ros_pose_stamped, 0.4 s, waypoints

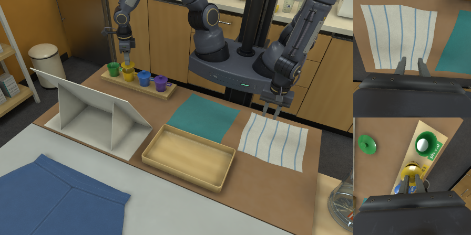R 255 -498 128, 0 0 -100, -86 -50 0, 17. L 300 197 112, 0 0 -100, 1 -100 0, 32. Base. Camera 1170 180 822, -66 -30 -69, -43 90 3
right_pose: {position: {x: 0.2548, y: -0.4979, z: 0.1280}, orientation: {x: -0.867, y: 0.499, z: 0.001, w: 0.002}}
right_gripper: {position: 0.0166}
left_pose: {position: {x: 0.3000, y: 0.1971, z: 0.1119}, orientation: {x: 1.000, y: 0.004, z: 0.002, w: 0.001}}
left_gripper: {position: 0.0316}
base: {forward: 0.0000, left: 0.0000, turn_left: 0.000}

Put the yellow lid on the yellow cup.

right_pose: {position: {x: 0.2548, y: -0.4979, z: 0.1100}, orientation: {x: -0.866, y: 0.500, z: -0.003, w: -0.001}}
right_gripper: {position: 0.0001}
left_pose: {position: {x: 0.3000, y: 0.1980, z: 0.1116}, orientation: {x: 1.000, y: 0.000, z: 0.000, w: 0.000}}
base: {forward: 0.0003, left: 0.0006, turn_left: 0.000}
